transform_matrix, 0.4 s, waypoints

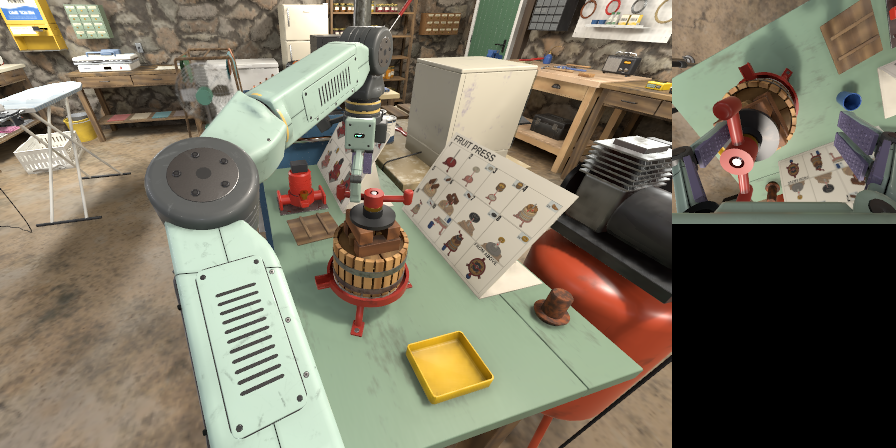R 766 200 270, 0 0 -100, 97 23 0, 120. Base. Camera 237 33 563, 75 31 -58, 38 -92 0
matrix: -0.227 0.974 -0.005 0.766 0.974 0.227 0.002 0.200 0.003 -0.004 -1.000 0.270; gripper: 0.120
base: 0.000 0.000 0.000

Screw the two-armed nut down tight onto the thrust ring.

matrix: -0.218 0.976 -0.004 0.735 0.976 0.218 0.004 0.166 0.005 -0.003 -1.000 0.273; gripper: 0.100
